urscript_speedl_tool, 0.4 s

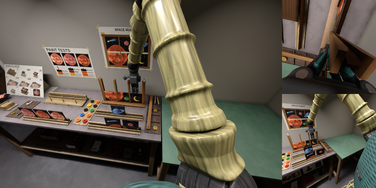R -48 525 742, 3 100 0, 15 0 99, 6. Base. Head -38 37. Camera 662, 0 60 80, 100 0 0

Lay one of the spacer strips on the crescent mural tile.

speedl(in_tool([0.001, 0.000, 0.019, -0.01, 0.00, 0.00]), a=5)
rq_move(255)
set_base([0.000, 0.000, 0.000])
set_head([0.00, 0.00])
